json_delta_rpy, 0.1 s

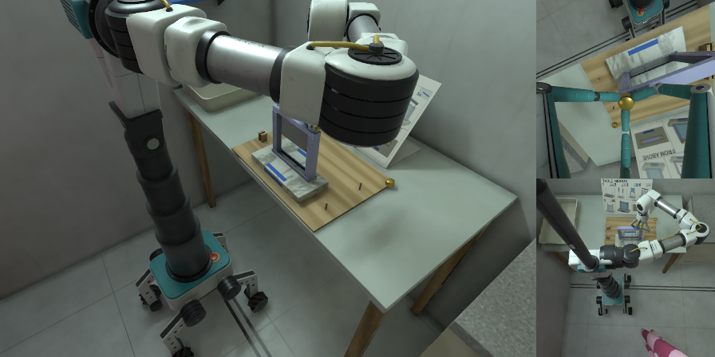R 365 -298 1041, -1 0 -100, 82 57 -1, 20, tips 0 -15 167, 15 9 167, -15 8 167. Base. Camera -144 -768 1530, 43 58 -69, 79 -61 -2

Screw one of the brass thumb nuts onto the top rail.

{"arm": {"grip": 0.03, "index": {"index_x": -0.1, "index_y": 0.0, "index_z": 0.9}, "middle": {"middle_x": -0.1, "middle_y": -0.8, "middle_z": 1.0}}}
